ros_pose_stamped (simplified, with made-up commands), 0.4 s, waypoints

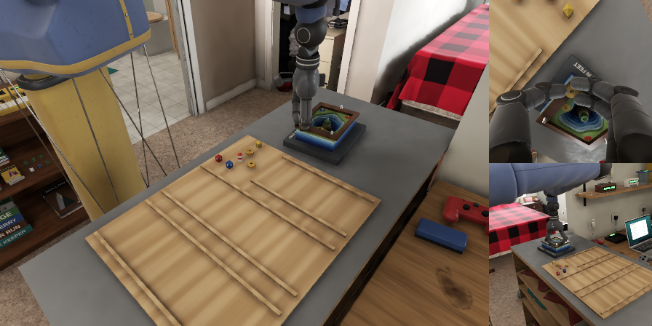R 756 52 939, 0 1 -100, -40 92 0, 8, tips 0 -17 159, 15 9 159, -15 17 161. Camera 953 -728 1438, -35 69 -63, 91 42 -4
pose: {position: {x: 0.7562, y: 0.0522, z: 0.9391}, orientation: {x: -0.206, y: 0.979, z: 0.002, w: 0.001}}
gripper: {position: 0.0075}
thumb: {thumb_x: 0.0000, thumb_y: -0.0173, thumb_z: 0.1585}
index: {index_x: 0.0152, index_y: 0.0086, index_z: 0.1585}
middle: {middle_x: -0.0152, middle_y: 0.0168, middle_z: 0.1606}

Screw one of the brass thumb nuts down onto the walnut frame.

pose: {position: {x: 0.7591, y: 0.0542, z: 0.9380}, orientation: {x: -0.169, y: 0.986, z: 0.003, w: 0.000}}
gripper: {position: 0.0000}
thumb: {thumb_x: 0.0000, thumb_y: -0.0003, thumb_z: 0.1475}
index: {index_x: 0.0152, index_y: 0.0009, index_z: 0.1548}
middle: {middle_x: -0.0152, middle_y: -0.0006, middle_z: 0.1513}
